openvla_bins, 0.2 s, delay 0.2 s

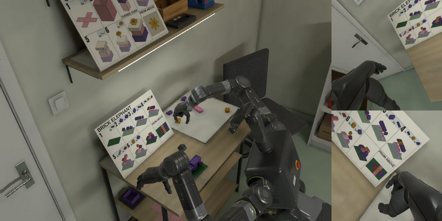R 92 58 1752, 7 79 60, -91 -20 37, 28, tips 15 17 124, 15 77 125, 6 43 74, -10 40 66, -22 39 60. L -39 306 1231, 7 79 60, 91 20 -37, 96, tips 15 12 123, 21 -106 124, 4 -106 125, -13 -107 122, -28 -104 102. Base. Camera 2001, -7 -79 -61

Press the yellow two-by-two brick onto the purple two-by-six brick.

124 122 159 127 121 122 76 128 128 128 128 128 128 128 128 128 128 128 128 128 128 128 128 128 128 128 128 128 255 128 128 128 128 128 128 128 128 128 128 128 128 128 128 128 128 128 128
